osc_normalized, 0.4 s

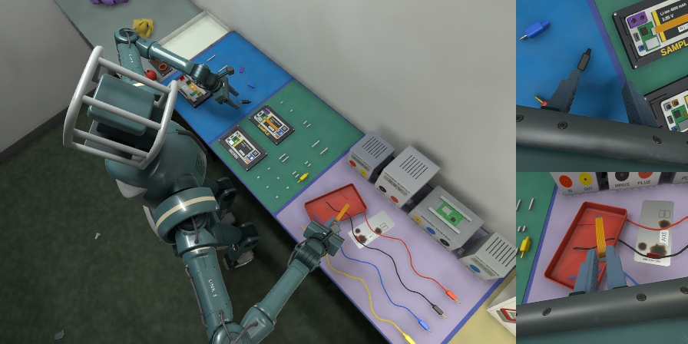R 430 -373 97, 72 34 -61, 43 -90 0, 12. L 368 275 69, 44 -18 -88, -37 -93 0, 58. Base. Camera 199 -543 1110, 8 41 -91, 88 -45 -12

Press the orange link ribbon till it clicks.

[-0.173, 0.541, 0.037, 0.012, -0.029, 0.443, 0.84, 0.158, 0.271, 0.005, 0.004, 0.018, 0.439, -0.05, 0.000, 0.000, 0.000]
